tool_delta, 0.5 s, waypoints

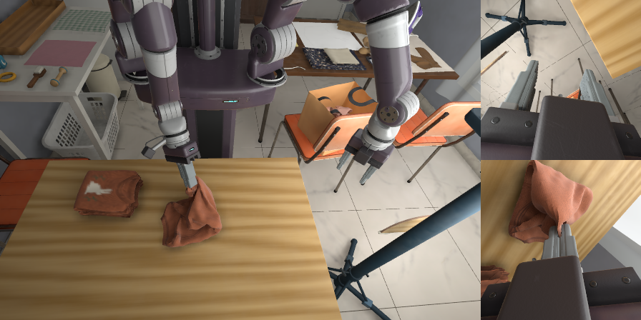R -100 617 405, 26 85 -47, 76 -48 -45, 4. L 359 540 414, 1 100 -1, -76 1 66, 60. Base. Camera 1528, 6 78 63, 100 -8 0

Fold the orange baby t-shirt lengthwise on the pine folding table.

R545545489495511463497 L500500500499500501500 B500500500
